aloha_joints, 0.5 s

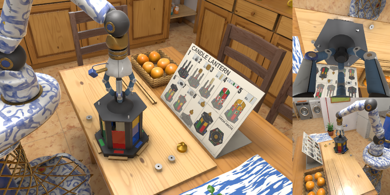R joints 44 19 -31 102 10 62 -122, 210 -409 236, -1 -1 -100, 73 68 -1, 36, tips 0 -26 146, 23 13 146, -23 13 146. Torso joints 500. Base. Camera -291 -900 763, 63 47 -61, 62 -79 3
[0.765, 0.339, -0.549, 1.772, 0.183, 1.080, -2.122, 0.26, 0.000, -0.026, 0.146, 0.023, 0.013, 0.146, -0.023, 0.013, 0.146, 0.500, 0.000, 0.000, 0.000]

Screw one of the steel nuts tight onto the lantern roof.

[0.759, 0.308, -0.554, 1.717, 0.160, 1.162, -2.103, 0.30, 0.000, -0.030, 0.146, 0.025, 0.014, 0.146, -0.026, 0.015, 0.146, 0.500, 0.000, 0.000, 0.000]
